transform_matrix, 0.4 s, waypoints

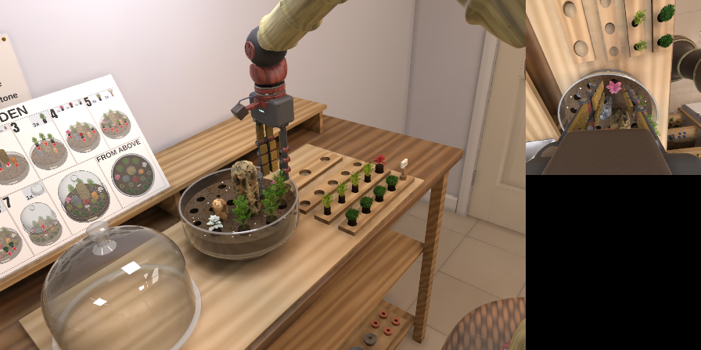R 567 -357 155, 1 0 -100, -88 48 0, 40. Camera 223 422 644, 38 -77 -51, -92 -39 -9
matrix: -0.476 -0.879 0.006 0.567 -0.879 0.476 0.004 -0.357 -0.007 -0.004 -1.000 0.155; gripper: 0.040

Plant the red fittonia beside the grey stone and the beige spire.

matrix: -0.189 -0.982 -0.001 0.547 -0.982 0.189 0.007 -0.387 -0.007 0.002 -1.000 0.195; gripper: 0.047
